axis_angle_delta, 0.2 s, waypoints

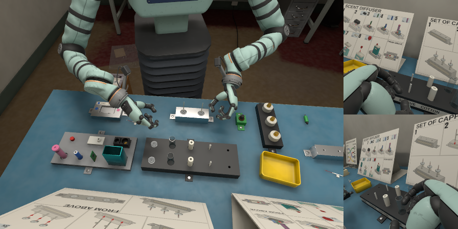R 450 -98 108, -8 82 -56, 100 10 0, 18, tips 13 18 91, 14 61 91, 5 37 63. L 454 83 90, 33 -75 -57, -93 -38 -4, 6, tips 15 -26 90, 15 -53 91, 6 -37 62. Camera 818 -95 618, -59 7 -81, 12 99 -1

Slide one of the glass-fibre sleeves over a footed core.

right position: 0.0 0.0 0.0; thumb: 0.0 0.0 0.1; index: 0.0 0.0 0.0; middle: 0.0 -0.1 0.0
left position: 4.5 0.2 -1.2; rotation: 0.30 0.93 0.19 1.6; thumb: 0.0 -0.1 0.0; index: 0.0 0.0 0.0; middle: 0.0 0.0 0.0
